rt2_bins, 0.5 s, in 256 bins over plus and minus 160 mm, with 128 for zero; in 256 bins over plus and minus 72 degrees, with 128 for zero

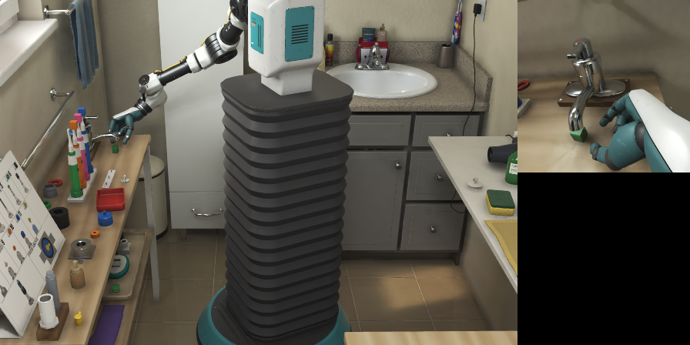R 383 -515 28, 40 58 -71, 82 -57 0, 16, tips 15 25 124, 16 68 126, 7 43 74, -10 40 66, -21 39 59. Base. Camera 936 1778 1040, -39 -80 -44, -90 44 0

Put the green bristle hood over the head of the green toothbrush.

0 146 154 123 128 128 130 213 128 128 128 128 128 128 128 128 128 128 128 128 128 128 128 128 128 128
